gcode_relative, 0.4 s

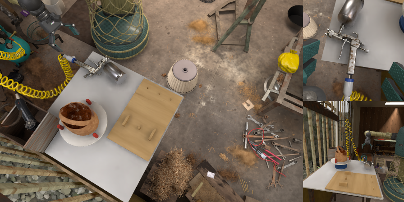R 744 -121 178, 34 47 -82, 80 -59 -1, 112. Base. Camera 1395 277 1054, -35 1 -94, 2 100 0

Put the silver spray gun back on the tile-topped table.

M2
